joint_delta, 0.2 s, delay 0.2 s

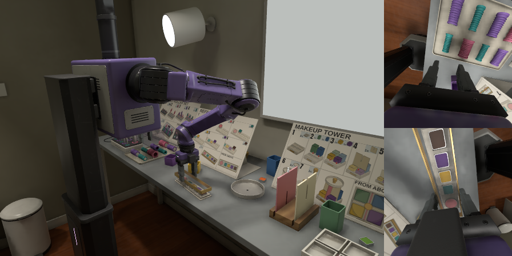R joints 81 30 55 119 42 72 -2, 308 -84 47, -1 0 -100, -99 16 1, 56. L joints 122 74 25 134 -89 -71 -9, 330 290 132, 0 0 -100, 100 3 0, 44. Torso joints 834. Base. Camera -360 -878 570, 64 72 -28, 74 -67 -4

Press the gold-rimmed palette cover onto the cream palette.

R488496495488491491505490 B500500500
